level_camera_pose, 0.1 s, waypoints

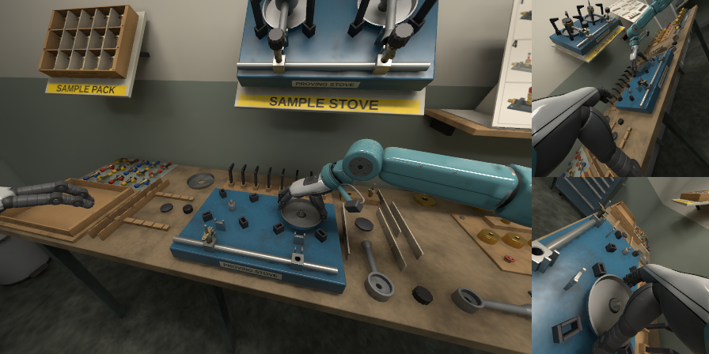R 100 356 369, 4 99 12, -91 -1 41, 96, tips 15 -16 121, 22 109 123, 4 108 125. L -384 250 198, 19 96 18, -72 26 -65, 96, tips 16 36 106, 21 -130 107, 4 -130 108. Base. Head 0 33. Camera 436, 0 54 84, 100 0 0
R525589342504599512409499541096t500500500i500500500m500500500 L404563299519596518428526435096t500500500i500500500m500500500 B500500500 E500500

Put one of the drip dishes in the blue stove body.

R525592342504599512409499541095t499510502i498487504m500491501 L404562299t499500501 E499500
